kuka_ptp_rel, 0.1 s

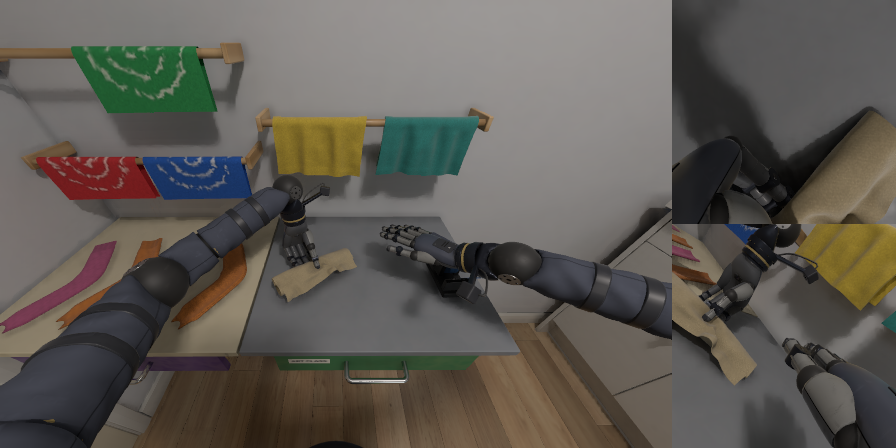R joints 78 72 -91 123 60 -25 23, 508 -182 882, 28 25 -93, 69 62 37, 30, tips 55 104 75, 26 144 97, 4 154 102, -17 145 98, -40 123 86. L joints 69 18 -63 68 74 -103 79, 556 62 832, -62 -41 -67, -56 -37 74, 9, tips 16 -27 126, 21 -53 126, 4 -50 127, -13 -49 122, -28 -49 109. Torso joints 595. Base. Head 0 39. Camera 136 0 1318, 78 0 -63, 0 -100 0

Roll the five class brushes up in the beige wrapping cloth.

R: GRIP(30.0)
L: PTP_REL {A1 0.06, A2 -0.88, A3 0.63, A4 -3.68, A5 1.37, A6 -0.41, A7 -2.35}
L: GRIP(0.0)
